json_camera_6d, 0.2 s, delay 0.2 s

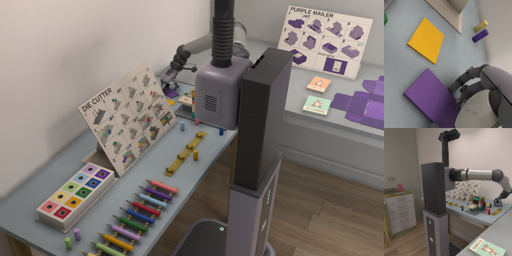R -107 -167 1935, 0 81 59, -79 36 -49, 34, tips 13 7 93, 13 71 94, 5 36 62, -8 34 55. Base. Camera 1007, 0 -81 -59
{"arm": {"position": [-0.107, -0.167, 1.935], "rotation": [0.609, 0.472, -0.638, -0.793, 0.359, -0.492], "gripper": 0.034, "thumb": [0.013, 0.007, 0.093], "index": [0.013, 0.071, 0.094], "middle": [0.005, 0.036, 0.062], "ring": [-0.008, 0.034, 0.055]}, "base": [0.000, 0.000, 0.000]}

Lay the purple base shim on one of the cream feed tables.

{"arm": {"position": [-0.101, -0.161, 1.930], "rotation": [0.616, 0.467, -0.634, -0.788, 0.362, -0.498], "gripper": 0.035, "thumb": [0.013, 0.007, 0.093], "index": [0.013, 0.071, 0.094], "middle": [0.005, 0.036, 0.062], "ring": [-0.008, 0.034, 0.056]}, "base": [0.000, 0.000, 0.000]}
